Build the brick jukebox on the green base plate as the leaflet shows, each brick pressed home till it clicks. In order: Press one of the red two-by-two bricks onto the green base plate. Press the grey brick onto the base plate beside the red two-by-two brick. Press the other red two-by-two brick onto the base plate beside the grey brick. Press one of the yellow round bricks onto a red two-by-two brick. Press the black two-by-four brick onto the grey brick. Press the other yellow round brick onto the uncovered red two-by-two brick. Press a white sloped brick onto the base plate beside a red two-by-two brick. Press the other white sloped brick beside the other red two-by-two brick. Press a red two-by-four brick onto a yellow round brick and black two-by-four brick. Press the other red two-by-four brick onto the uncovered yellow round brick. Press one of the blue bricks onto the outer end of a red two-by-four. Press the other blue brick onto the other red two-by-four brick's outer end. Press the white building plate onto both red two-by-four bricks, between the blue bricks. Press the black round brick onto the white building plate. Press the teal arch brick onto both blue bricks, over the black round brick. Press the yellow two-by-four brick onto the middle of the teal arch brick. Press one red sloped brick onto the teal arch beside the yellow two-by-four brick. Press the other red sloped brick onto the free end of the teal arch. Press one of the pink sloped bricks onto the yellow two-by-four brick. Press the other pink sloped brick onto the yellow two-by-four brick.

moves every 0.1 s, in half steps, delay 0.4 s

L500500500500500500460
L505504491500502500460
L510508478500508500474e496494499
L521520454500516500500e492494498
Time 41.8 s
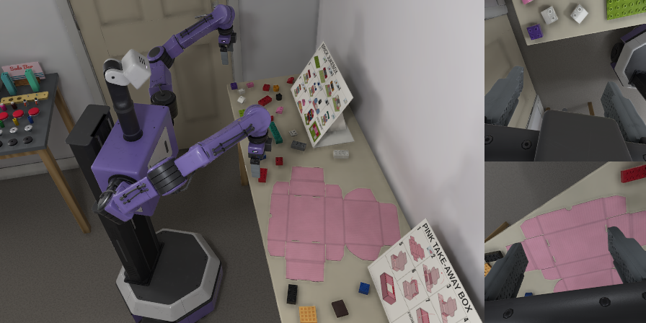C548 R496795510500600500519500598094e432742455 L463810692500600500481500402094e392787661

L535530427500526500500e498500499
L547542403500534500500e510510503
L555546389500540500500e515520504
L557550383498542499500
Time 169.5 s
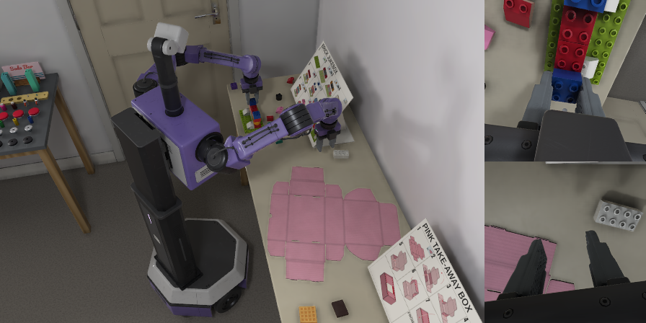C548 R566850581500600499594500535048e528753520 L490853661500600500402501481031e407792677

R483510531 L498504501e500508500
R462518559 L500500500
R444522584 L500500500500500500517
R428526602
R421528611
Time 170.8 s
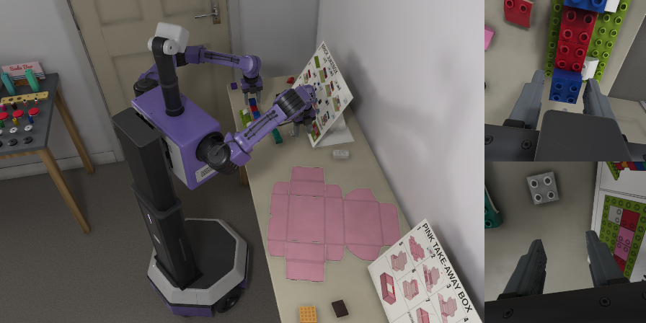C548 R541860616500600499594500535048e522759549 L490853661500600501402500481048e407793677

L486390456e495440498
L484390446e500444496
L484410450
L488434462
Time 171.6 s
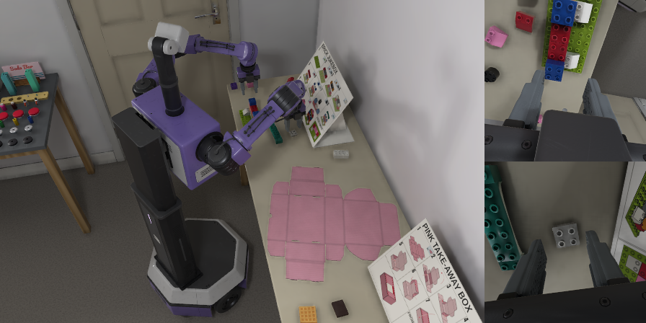C548 R535862624500600499594500535048e519762556 L486829652501600501402501481048e406779676

hold
hold
hold
R501514497
R503528497
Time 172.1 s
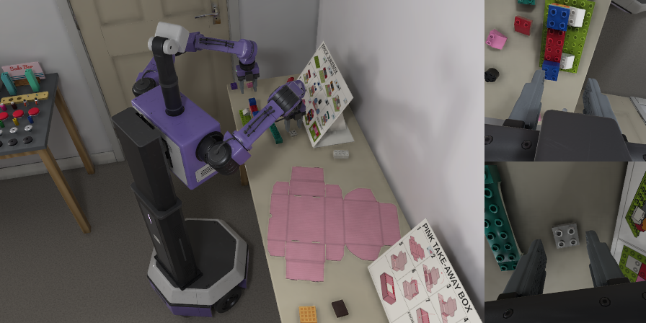C548 R535862624500600499594500535048e519762556 L486827650500600500402500481048e406778676

R503540497
R503542497
R502534499
R500522500502500499460
R500510500502500499460
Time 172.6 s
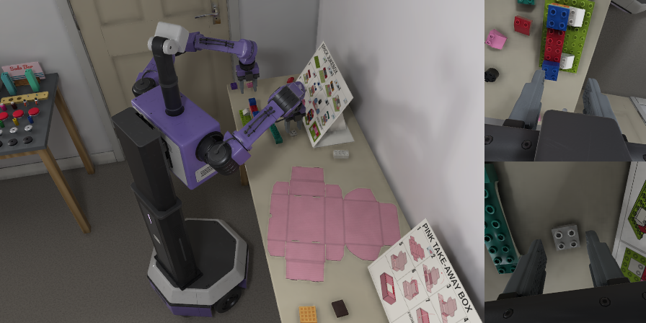C548 R536866624500600499594500535048e520764556 L486827650500600500402500481048e407778676

R499504498500500500467
hold
R499500498 L499502503500498500500
R496488500500498500500 L493504505500492500500
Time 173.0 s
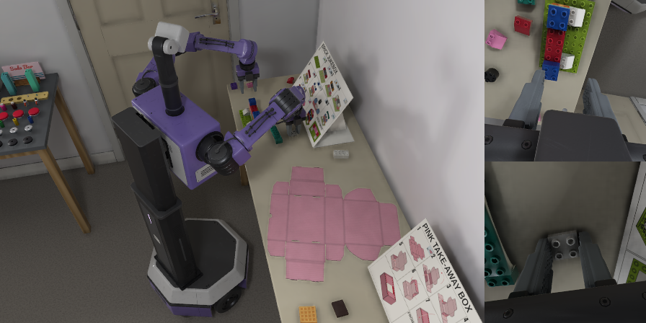C548 R536870624500600500594500535031e520767557 L486827650500600500402500481048e407778676

R488472498 L485510511500482500500
R458454494500494500500 L466518518500464500500
R426444488500492500500 L449526528500448500500
R394446484500486500500e468430485 L436532538500434500500e428508515
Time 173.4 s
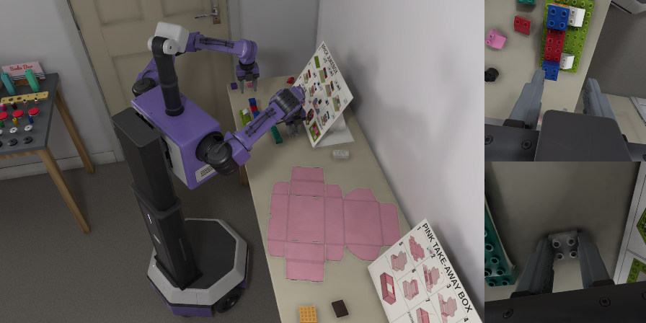C548 R536870624500600499593500536031e520767557 L486827651500600500402500479048e406778676

R378450482500484500500e461432490 L429536543500428500500e421512513
R368458479498484501500e458436494 L429538543500426500500e420514510
R367460477498484501500e456442494 L434534538500430500500
R365462478499484503500e455448497 L446528531500444500500
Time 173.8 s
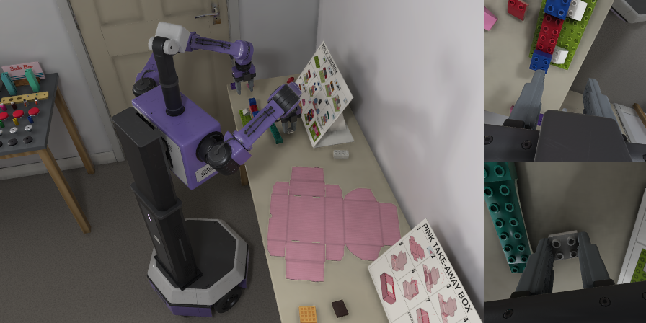C548 R526862622500600500592500540031e518758554 L479831655500600500410500455048e398778678

R365462478501484502500 L462520522500460500500
R365464478500482500500 L479510511500476500500
R365464478498482501500 L491504504
R367464477498482501500
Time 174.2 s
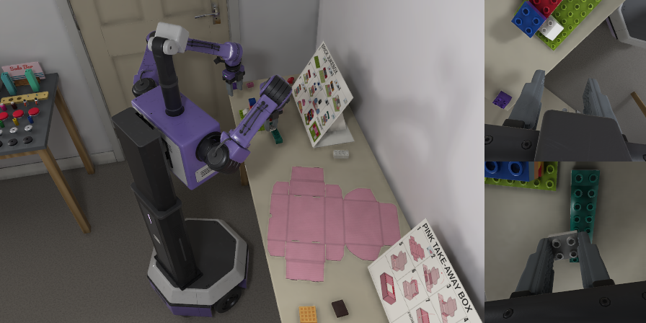C548 R504855619501600500588500548031e511748553 L468837661500600500435500424048e386780680

R367464477499484503500e448466506
R370464478501484502500
R377466480500486500500 L500500500
R400472483500488500500
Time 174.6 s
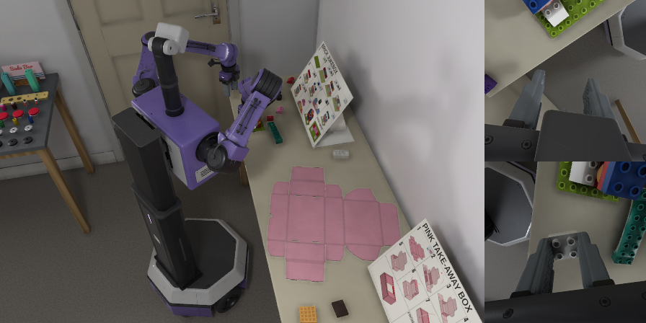C548 R482849616501600500583500556031e503741554 L465838663500600500443500418048e383780680

R427480487498490501500
R458488494
hold
hold
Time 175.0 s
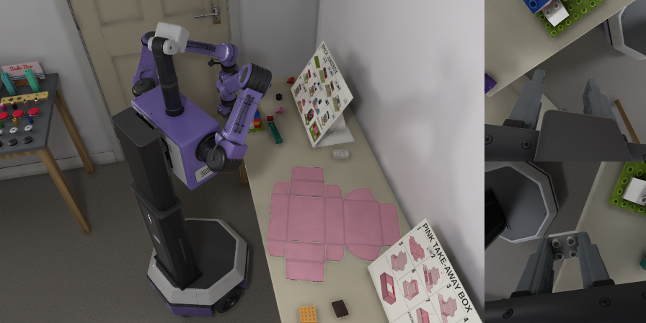C548 R462843612501600500578499563031e494736555 L465838663500600500443500418048e383780680

hold
hold
hold
hold
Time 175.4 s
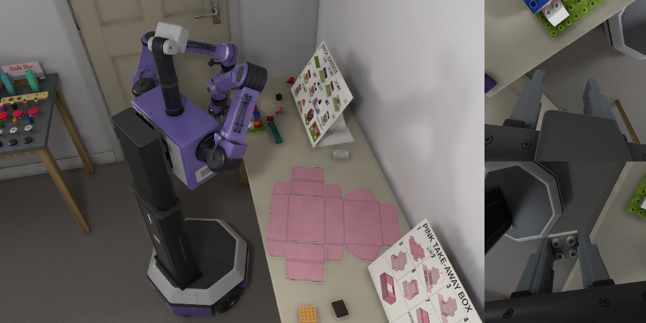C548 R457842612500600499576500565031e492736555 L465838663500600500443500418048e383780680

B500500503
B500500511
B500500524
L498500501 B500500537
L496500501 B500500548
R496500501 L496500501 B500500557
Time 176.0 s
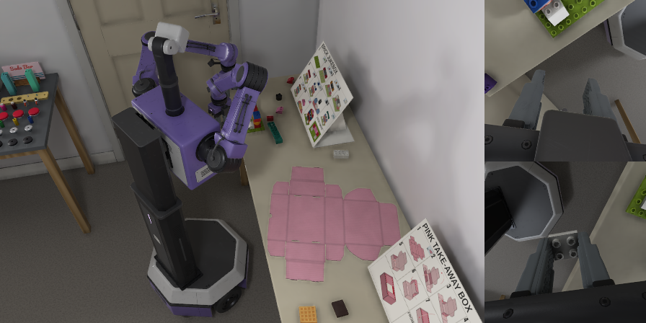C548 R456842612500600499575500566031e492736556 L464838663500600500444500417048e382780679

B500500565
L498500500 B500500571
B500500575
B500500578
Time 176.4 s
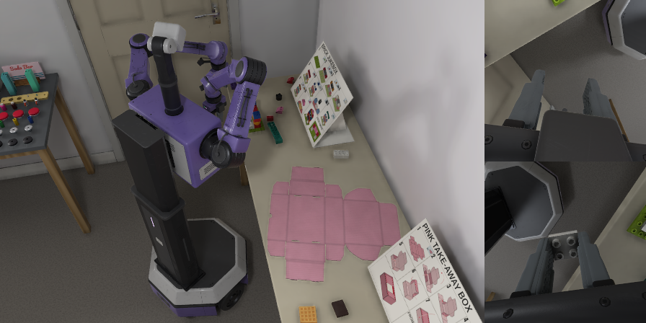C548 R447842617500600499566500575031e491736567 L448838669500600500455500410048e364780674

B500500578
B500500576
B500500572
B500500567
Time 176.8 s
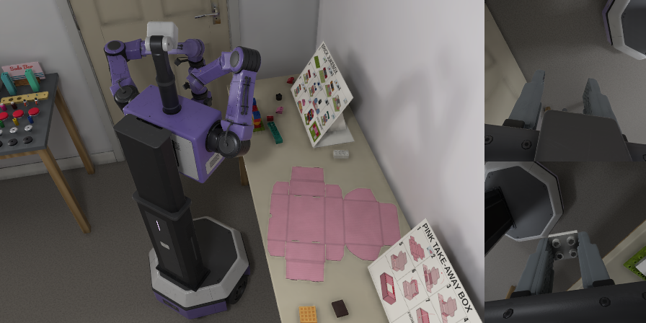C548 R431842624501600499547500588031e485736584 L421838674500600500476500403048e338780660

B500500559
B500500549
B500500538
B500500527
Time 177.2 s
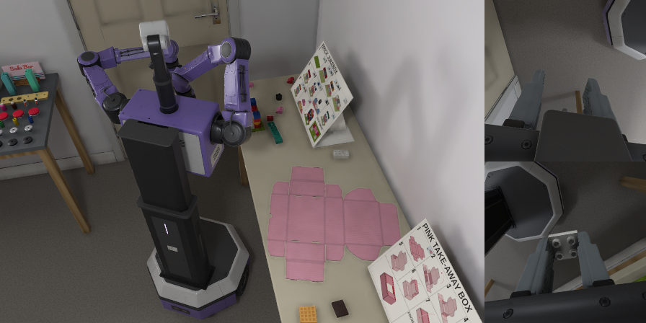C548 R415842626501600500527500596031e476736599 L394838673500600500498500400048e316780642

L504498501 B500500515
R504500499 B503500504
B511500499
L504500501 B524500499
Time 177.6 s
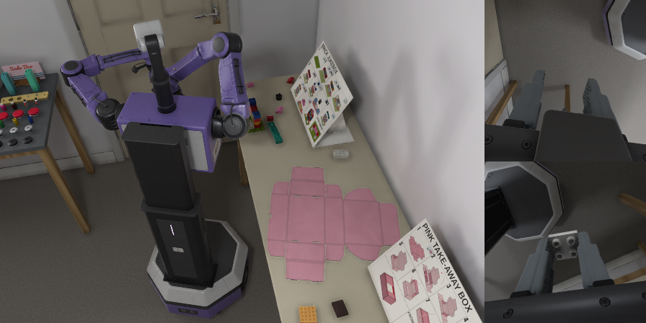C548 R406842626501600500515500599031e469736606 L379838670500600500510500400048e305780629

B536500499
B547500499
B555500499
B561500500
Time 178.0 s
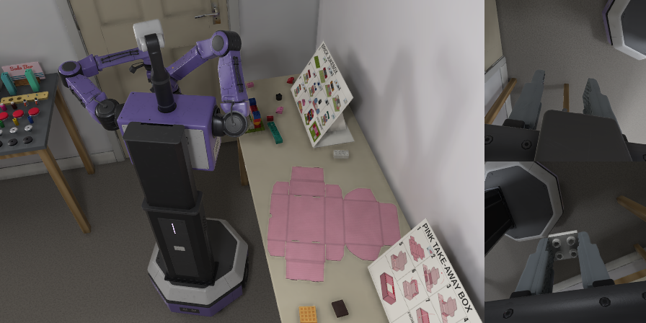C548 R406841629501600500515500599031e470736611 L379837674500600501511501401048e306780633

B564500500
B565500500
R499500502 B563500500
B559500500
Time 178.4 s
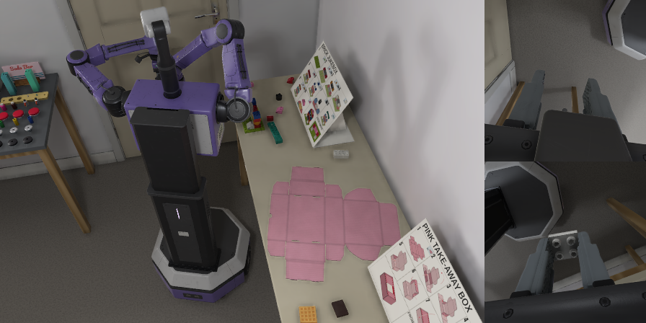C548 R409842652501600500515500599031e473736633 L382838697500600500510500401048e309780656

B552500500
B543500500
L499498496 B532500500
R500498494502500501500 B520500499
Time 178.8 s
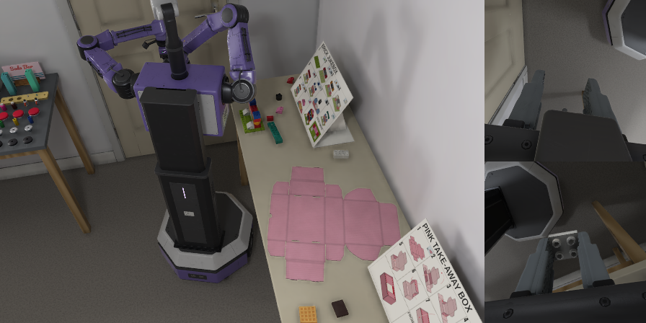C548 R413842680501600499515501599031e477736660 L386838724500600500510500401048e313780683

hold
B501500495
B499500488
B499500478
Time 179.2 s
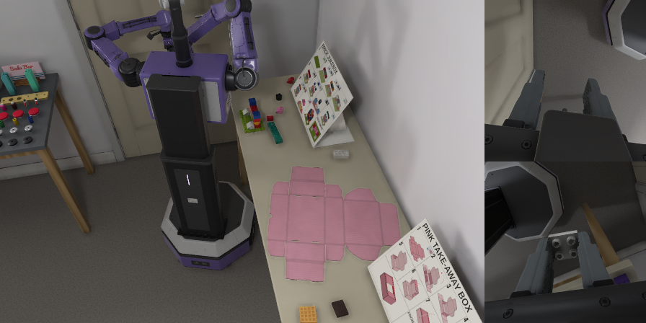C548 R416842694501600499515501599031e479736675 L389839739500600500510500401048e315780697

B500500470
L503502503 B500500462
R502500501 B500500455
L502498499 B500500447
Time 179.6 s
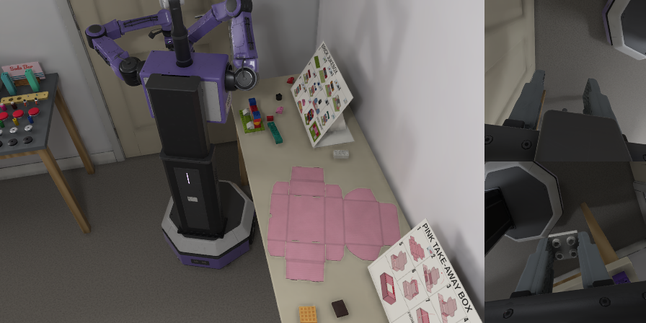C548 R418842694500600500518500598031e481736672 L392838739500600500507500400048e318780701

L502498498 B500500441
R502500500 B500500435
B500500430
L502500500500502500500 B500500426
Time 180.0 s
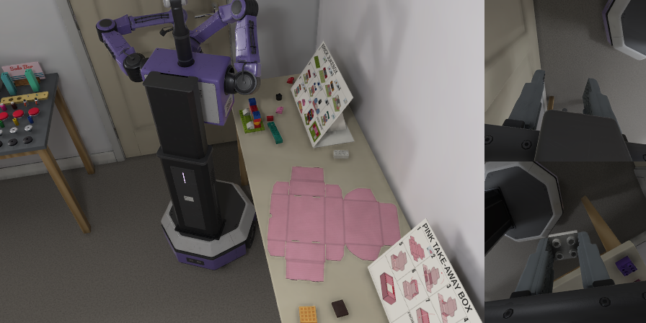C548 R428842694500600500531500595031e488736664 L409838742500600500494500400048e330780714

B500500423
R502500498500502500500 B500500420
B500500417
B500500416
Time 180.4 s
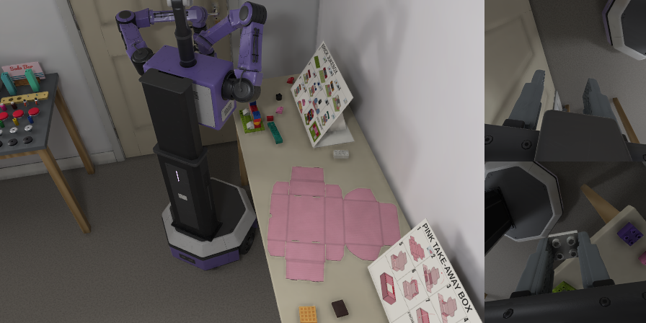C548 R444842691500600500550500587031e496736650 L435838742500600500474500404048e351780731

B500500416
B500500416
B500500418
B500500420
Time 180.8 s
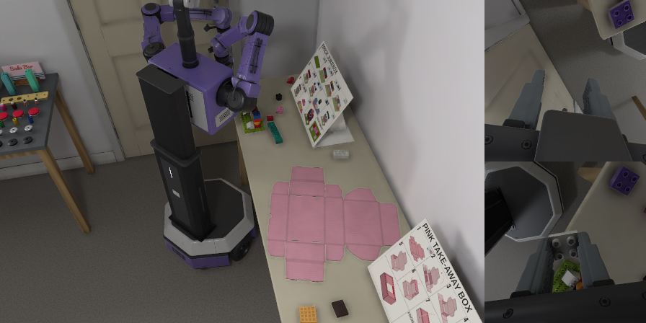C548 R461842684500600500570500572031e502736631 L465838736500600500450500413048e381780745

B500500424
B500500428
B500500433
R498500501 B500500439
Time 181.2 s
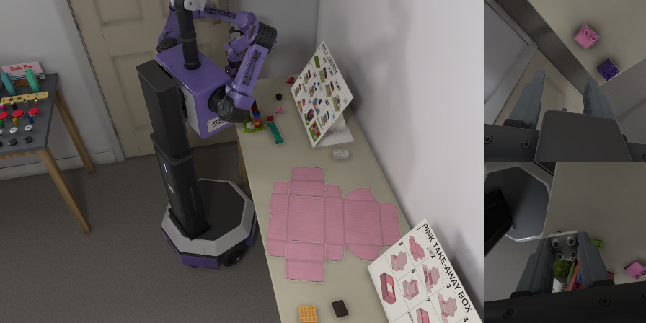C548 R476842672500600500585500552031e502736611 L492838722500600500431500428048e413780751

B500500445
B500500452
L497500500 B500500459
B500500467
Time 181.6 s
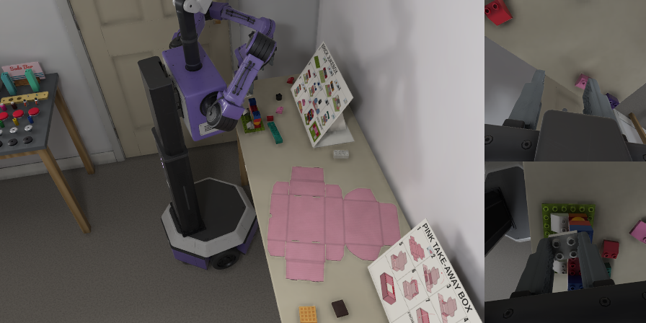C548 R486842660500600500594500534031e499736595 L511838705500600500418500443048e440780750

R499498502500498500500 B500500475
L499498502 B500500484
L497498503500498500500 B500500492
R499500502
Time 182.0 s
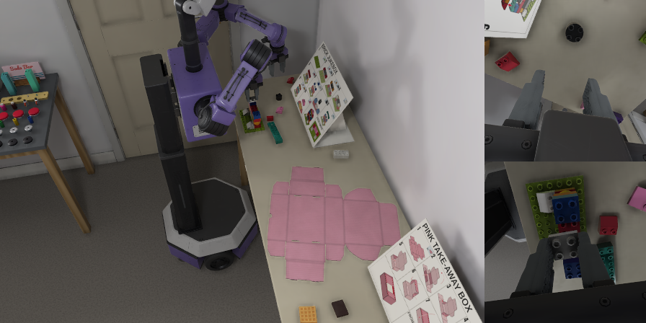C548 R490842652500600500598500522031e496736586 L522838693500600500411500454048e456780747

L499500502
hold
hold
R501510498e500512497
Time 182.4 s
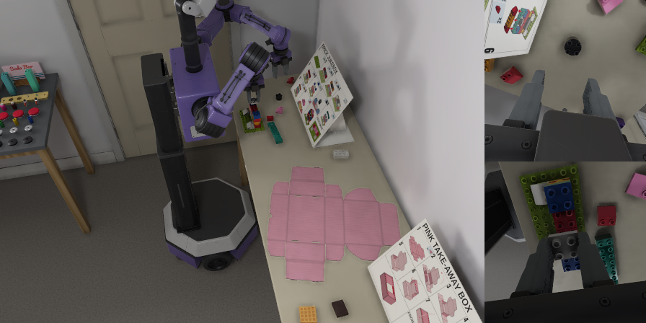C548 R491842650500600500598500520031e495736583 L524838690500600500410500456048e460780746

R502520497
R505528497
R507528495
hold
R501512498
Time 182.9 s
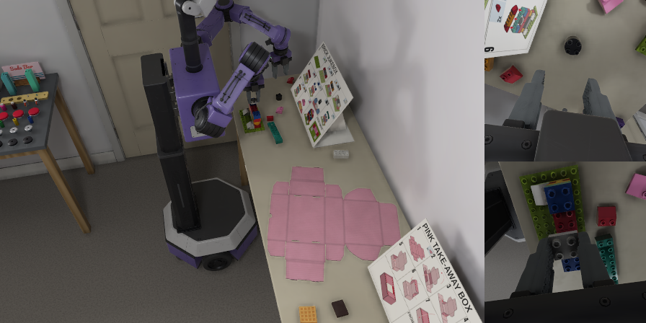C548 R491843650500600500598500520031e495737583 L524838691500600500410500456048e460781746

R500504500500502500500
hold
R500500500
hold
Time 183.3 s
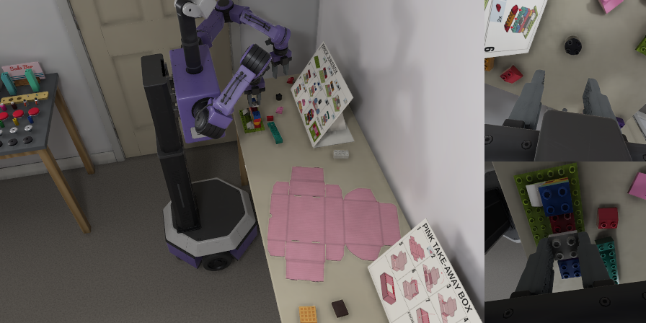C548 R492847649500600500598500520031e496739584 L524838691500600500410500456048e460781745

hold
R498506499
R498512499
R498522499
R498526499
R498526499
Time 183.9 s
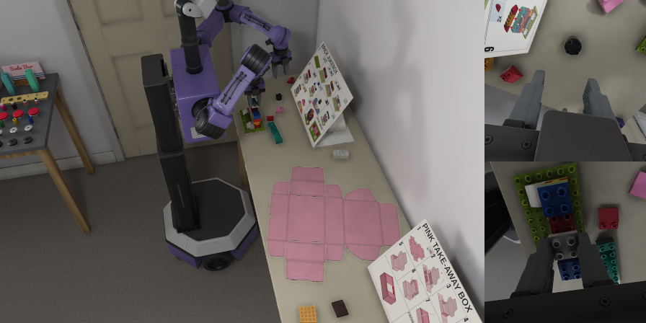C548 R492847649500600500598500519031e496739585 L524838691500600500410500456048e460781745

R500520500
R500514500
R500510500
R500508500
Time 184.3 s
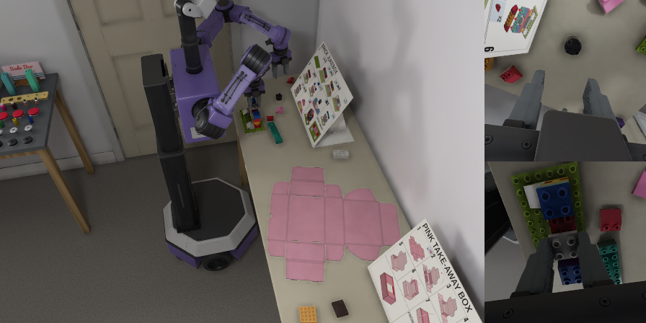C548 R492851649500600500598500519031e497741587 L524838691500600500410500456048e460781745

R500508500
R500514500
R500518500
R500524500500500500500
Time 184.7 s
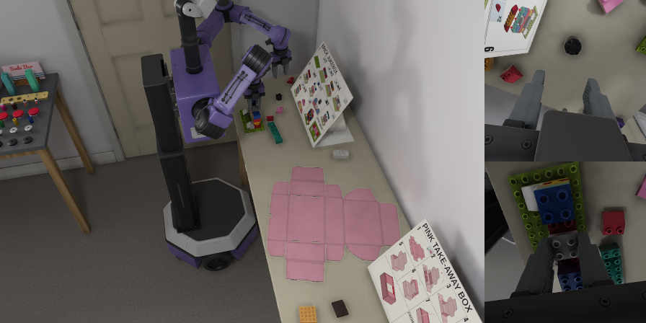C548 R492853649500600500598500519031e497741588 L524838691500600500410500456048e460781745

R500528500
Re497504513
hold
hold
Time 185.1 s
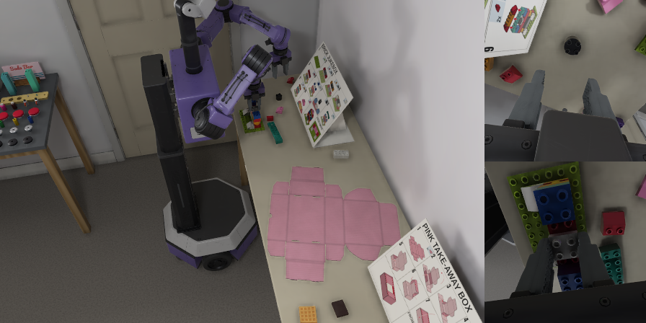C548 R492854649500600500598500519031e497742588 L523838690500600500410500456048e460781745

hold
hold
L500512500
L500528497
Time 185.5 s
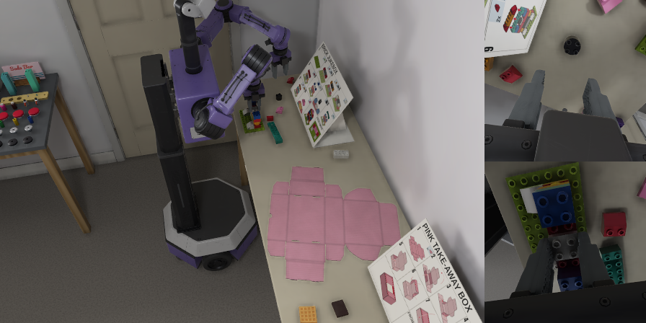C548 R492854649500600500598500519031e497742589 L523838690500600500410500456048e460781745

L499558494
L500582490
L498600486500498500500e517540495
L497604485e512542497
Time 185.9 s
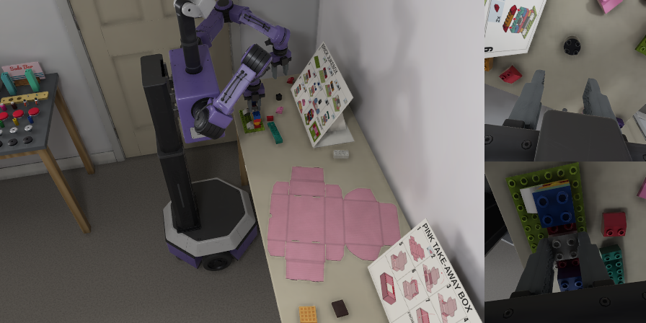C548 R492854649500600500598500519031e497742589 L523840690500600500410500456048e460782746

L497586488e510536497
L499562492e507526498
L501534496
hold
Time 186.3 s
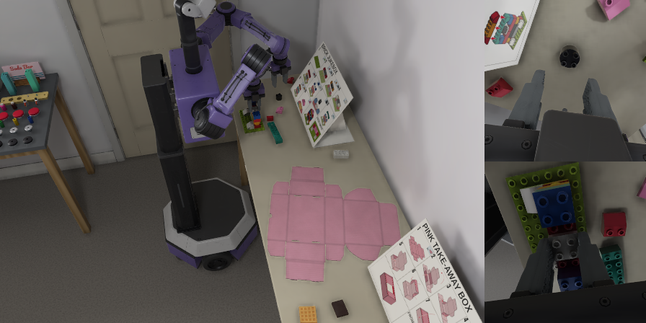C548 R492854649500600500598500519031e497742589 L523854688500600500410500455048e462787745

hold
hold
hold
hold
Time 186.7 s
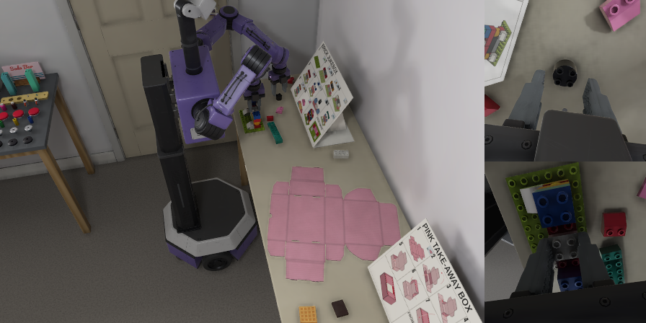C548 R492854649500600500598500519031e497742588 L522862687500600500410500455048e464790744

hold
hold
hold
L505502504
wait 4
R500510500
R500502500
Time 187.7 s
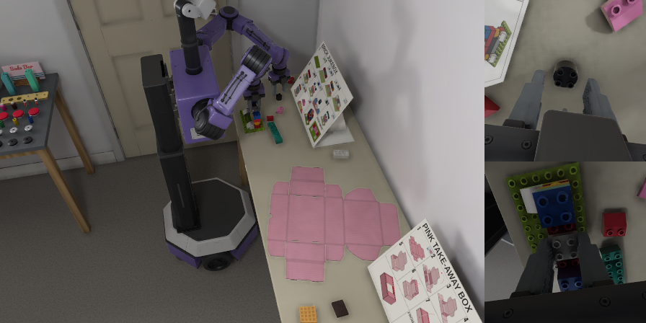C548 R492854649500600500598500519031e497742588 L523862687500600500411500455048e464790744

R500500500
R500500500499500502517 L500502500
L498514499
L498526499
L498538499
L498540499
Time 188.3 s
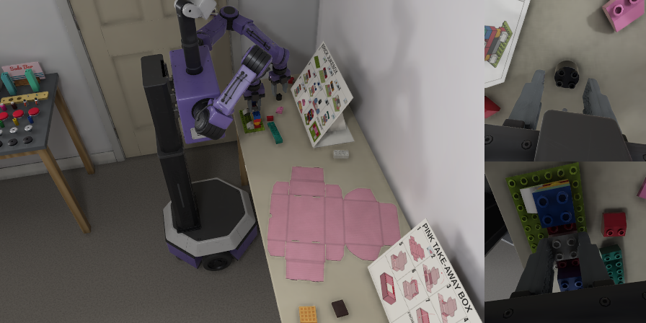C548 R492854649500600500598500519031e497742588 L523862687500600500411500455048e464790744

L497532500
R500498500 L498520499500500500460
R500486500 L500510500500500500460
R502468497e495480483 L500504500500500500469
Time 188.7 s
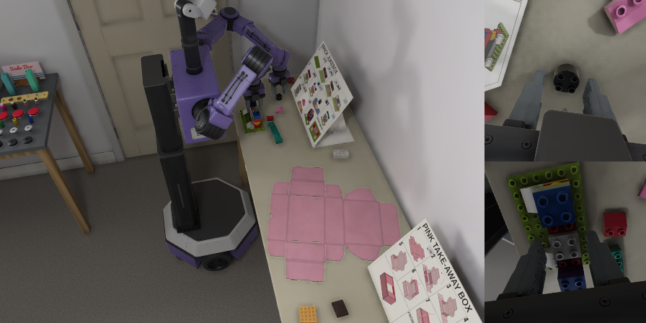C548 R492854649500600500598500519048e497742588 L523866687500600500411500455048e464792744

R515444481500498500500 Le500506500
R531428463
R554442438500496500500
R573466417500494500500e513482406 L498502499
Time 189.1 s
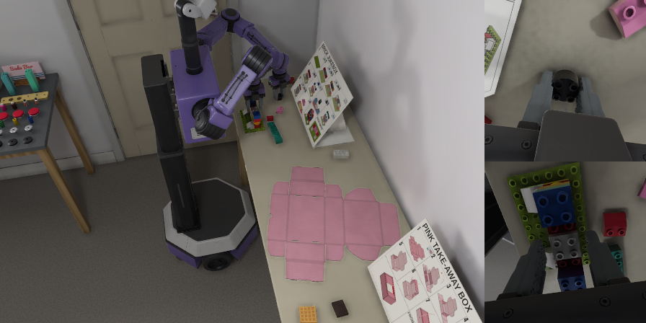C548 R492853649500600500598500519048e497741587 L523869687500600500411500455030e465793744

R587496403500494500500e518492410 L497488498
R590512398500494500500 L493472492
R590522395498494499500 L480448474500504500500
R590524395498494499500 L460432451500510500500e501474498
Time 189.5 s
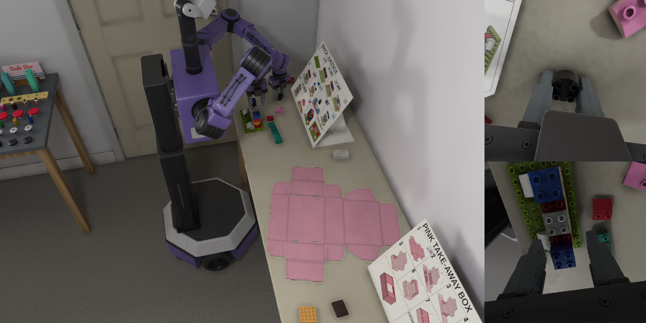C548 R497843643500600500598500520048e497737574 L522869687500600500411500455030e465793744

R590524395498494499500 L443426430500514500500e508470493
R590526395498494499500 L433428417500518500500e513466490
R589526397498494499500 L426432409499518502500e522462482
R584524403498494499500 L423434407499520502500e530460475
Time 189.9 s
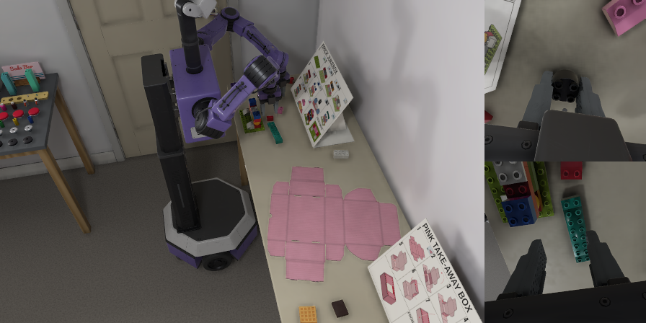C548 R512844627500600501597500524048e501738560 L521864685500600500410500456030e464790744

R569518422 L422436405500520503500e538456468
R550514443 L422440405502520501500e545452459
R529510467 L420458407500520500500e548458451
R515504484 L427476412499518502500e551470448
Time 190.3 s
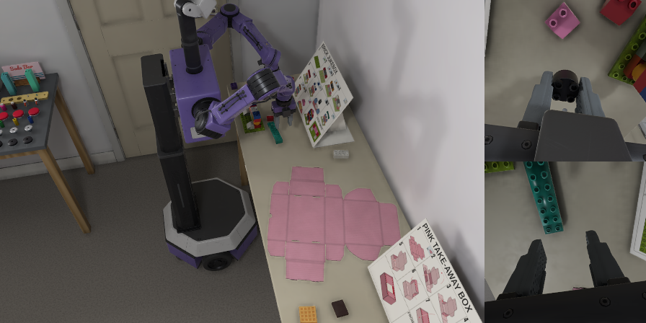C548 R527848610500600501596500527048e502742547 L510852671501600500406501465030e467784742

L447504438499514502500e541492461
R503500500500498500500 L470522464
L488524486
hold
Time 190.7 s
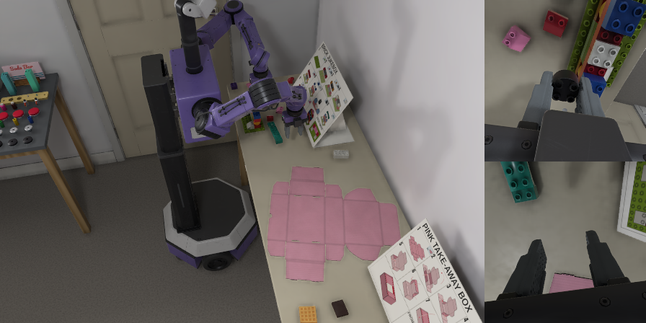C548 R535851601500600500596500528048e503743543 L497843656501600501403501476030e475777735

hold
hold
R498500499
hold
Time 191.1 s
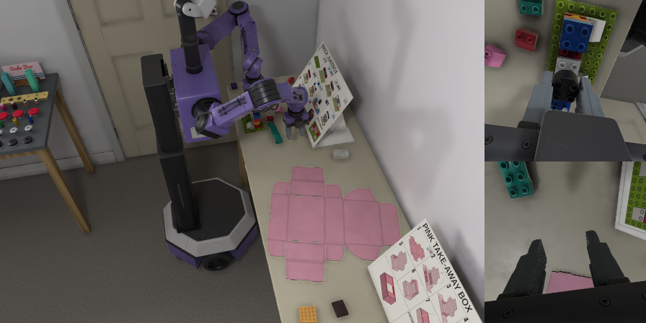C548 R535851600500600500596500529048e503743543 L492846650500600500402500480030e478778731

hold
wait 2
L498500499
hold
hold
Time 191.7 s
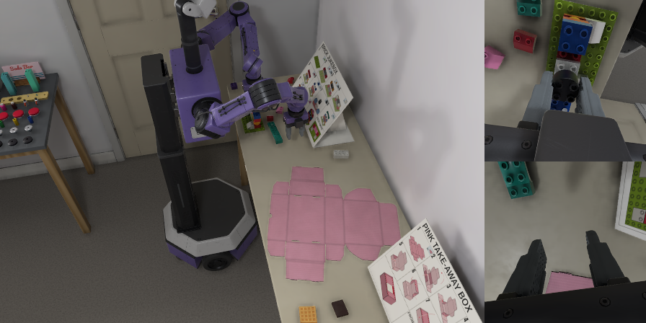C548 R535851600500600500596500529048e503743543 L492846649500600500402500480030e478778731

hold
L498510499
L498520499
L498524499
L500520500
L500514500
L500510500
L500508500
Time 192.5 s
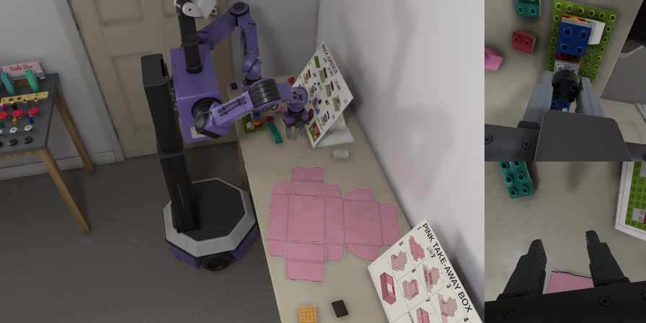C548 R535851600500600500596500529048e503743543 L492848649500600500402500480030e479779731

L500508500
L500512500
L498516499
L498520499
